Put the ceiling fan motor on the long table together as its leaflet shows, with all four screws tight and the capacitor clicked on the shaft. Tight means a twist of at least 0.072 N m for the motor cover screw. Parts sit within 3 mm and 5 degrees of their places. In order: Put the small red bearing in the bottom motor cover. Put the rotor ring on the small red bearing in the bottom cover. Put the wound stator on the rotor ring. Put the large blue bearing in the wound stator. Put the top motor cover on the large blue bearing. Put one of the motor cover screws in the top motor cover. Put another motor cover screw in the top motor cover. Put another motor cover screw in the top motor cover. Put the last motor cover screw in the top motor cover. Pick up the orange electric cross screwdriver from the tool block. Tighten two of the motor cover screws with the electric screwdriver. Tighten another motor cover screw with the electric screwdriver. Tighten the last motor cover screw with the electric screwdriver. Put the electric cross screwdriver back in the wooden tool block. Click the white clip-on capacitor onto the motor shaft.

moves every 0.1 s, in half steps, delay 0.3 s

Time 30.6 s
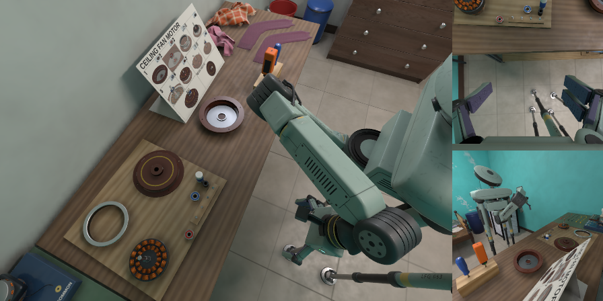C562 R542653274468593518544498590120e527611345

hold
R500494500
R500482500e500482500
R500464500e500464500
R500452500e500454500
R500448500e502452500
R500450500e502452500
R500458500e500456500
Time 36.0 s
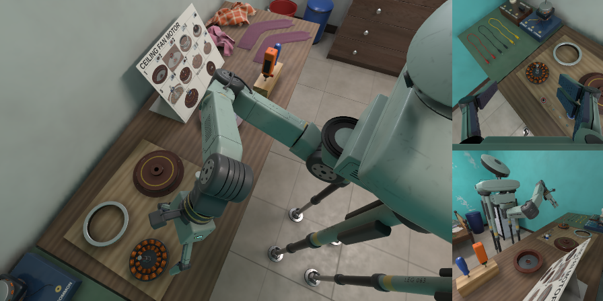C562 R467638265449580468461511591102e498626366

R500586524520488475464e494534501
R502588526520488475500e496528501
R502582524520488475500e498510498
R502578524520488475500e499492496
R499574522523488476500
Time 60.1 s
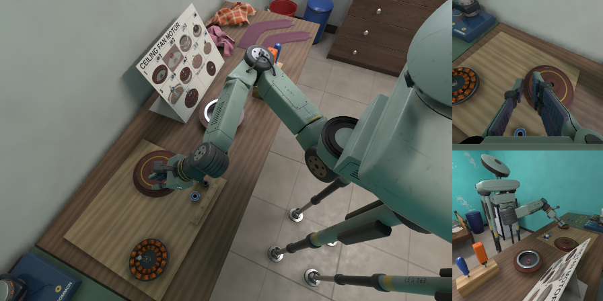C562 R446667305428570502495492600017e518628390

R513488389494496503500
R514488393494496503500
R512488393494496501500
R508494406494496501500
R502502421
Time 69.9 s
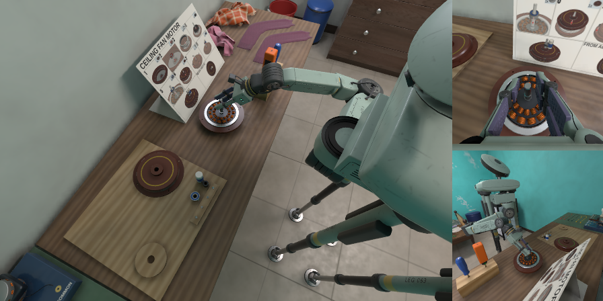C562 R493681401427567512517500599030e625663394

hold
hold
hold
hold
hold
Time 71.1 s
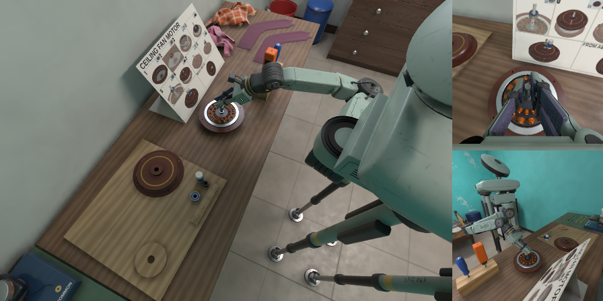C562 R493680401427567512517500599010e625662394

R502508498
hold
R500508500
hold
R500500500500500500500
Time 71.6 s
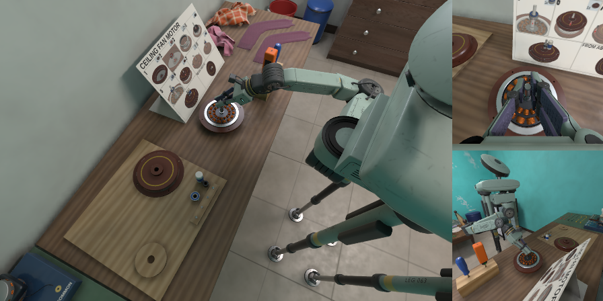C562 R493681401426566513517499599010e626663393

hold
hold
hold
R500500500500500500529
hold
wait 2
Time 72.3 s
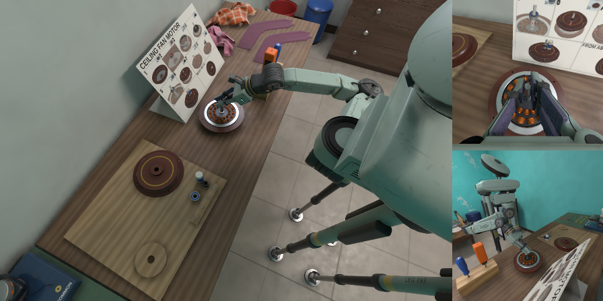C562 R493681401427567513517499599010e626663393

hold
hold
hold
hold
R518478497498500500509
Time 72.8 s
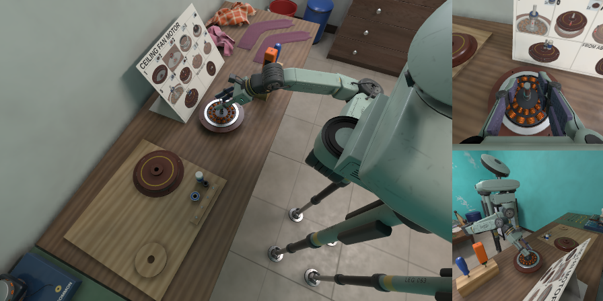C562 R493681401427567513517499599040e626663393

R531452493
R533428493500502498500
R519416493500504498500
R491416483498506498500
R459434468498510498500
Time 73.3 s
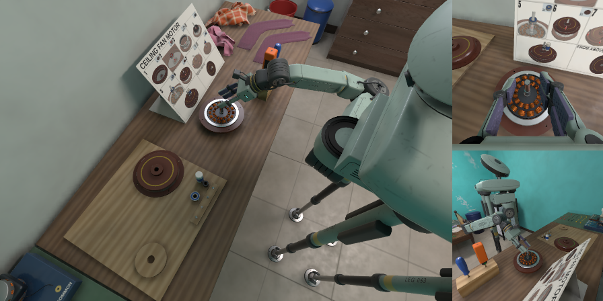C562 R498672400427567513517500598049e629658392

R432470452498512498500
R414500439498512498500
R409516435496512499500
R411518433498512498500
R416520430498512498500
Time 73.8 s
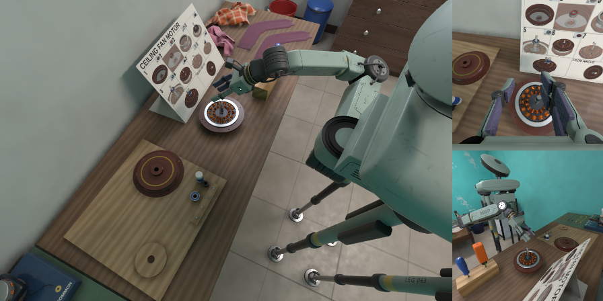C562 R489658392429568517525501597049e620643399

R422520425498512500500
R430522414498510498500
R445522405497510496500
R462522399494512487500
R478522398488512476500
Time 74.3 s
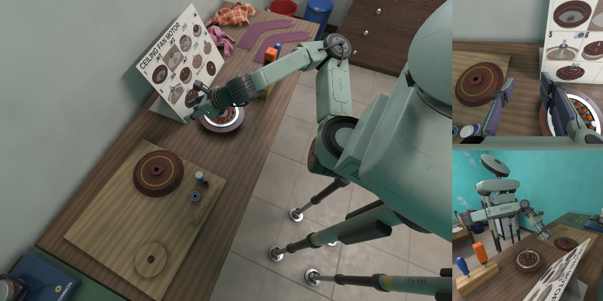C562 R467664373433570523536503593049e586630410

R495522400485512468500
R509520401485512466500
R519518402485512466500
R524518405483512468500
R526518405483512468500
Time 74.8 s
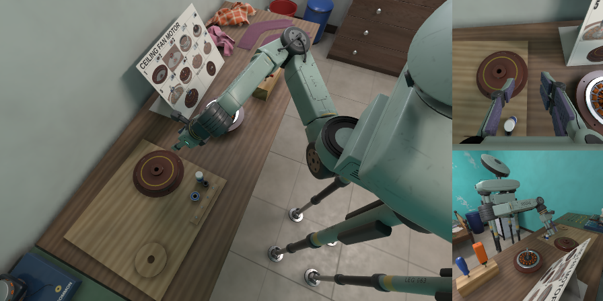C562 R460670344453585522547503588049e544620403

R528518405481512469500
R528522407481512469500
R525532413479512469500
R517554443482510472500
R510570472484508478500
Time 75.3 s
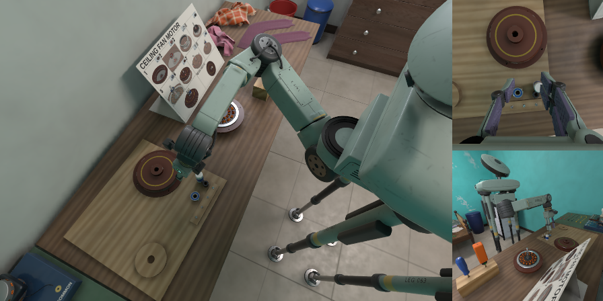C562 R467674321479597513557501582049e526619393

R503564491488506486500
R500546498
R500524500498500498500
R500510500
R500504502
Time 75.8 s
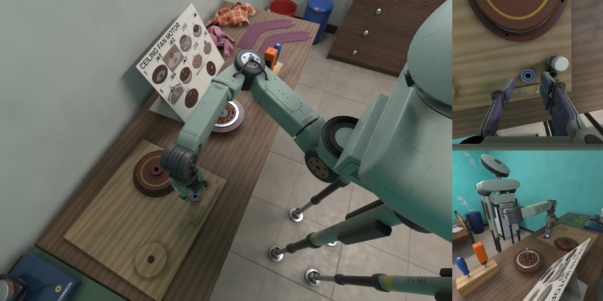C562 R470690310500600500564500577049e515629389

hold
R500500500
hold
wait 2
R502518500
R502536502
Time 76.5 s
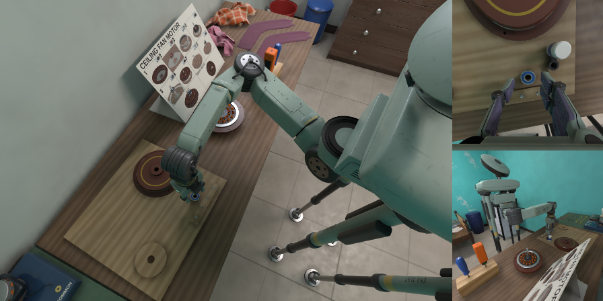C562 R470691310500600500563500577049e515630389

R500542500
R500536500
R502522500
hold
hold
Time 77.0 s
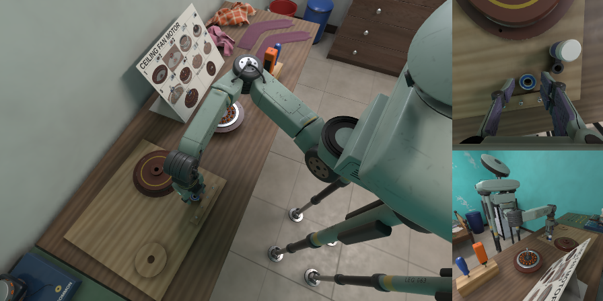C562 R470699311500600500563500577049e515634389

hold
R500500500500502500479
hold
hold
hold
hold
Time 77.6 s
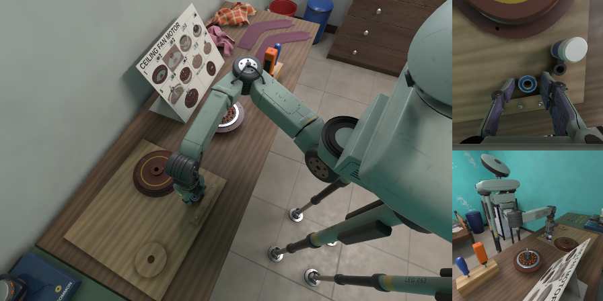C562 R471700311500600500564500577045e515634389

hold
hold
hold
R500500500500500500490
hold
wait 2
